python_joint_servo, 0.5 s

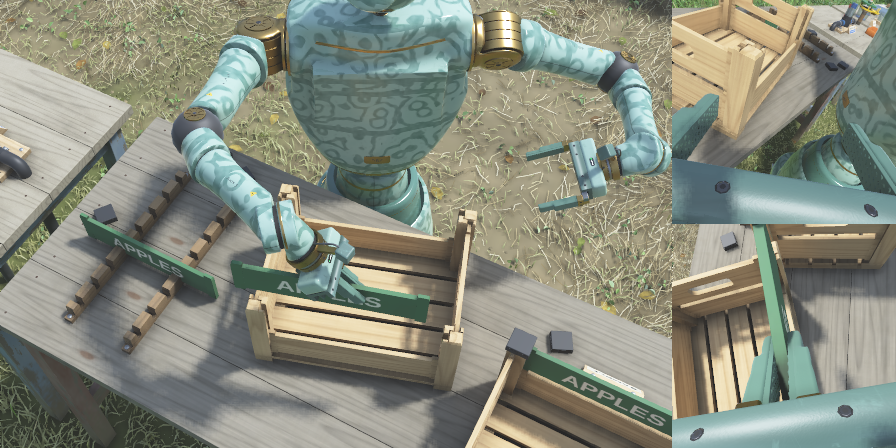R joints 112 23 -91 61 -81 83 -64, 639 -60 314, 13 60 -79, 97 -23 -1, 9. L joints -13 63 31 114 -73 101 -97, 343 310 230, 4 -95 -31, -99 -8 11, 110. Torso joints 284. Base. Camera 1354 -89 1553, -57 0 -82, 2 100 -2
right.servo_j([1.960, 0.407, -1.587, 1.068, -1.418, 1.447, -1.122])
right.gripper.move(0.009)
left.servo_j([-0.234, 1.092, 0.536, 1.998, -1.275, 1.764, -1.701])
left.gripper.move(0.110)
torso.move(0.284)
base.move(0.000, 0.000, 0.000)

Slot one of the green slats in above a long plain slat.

right.servo_j([1.911, 0.283, -1.586, 0.966, -1.423, 1.405, -1.135])
right.gripper.move(0.000)
left.servo_j([-0.236, 1.090, 0.538, 1.997, -1.276, 1.765, -1.702])
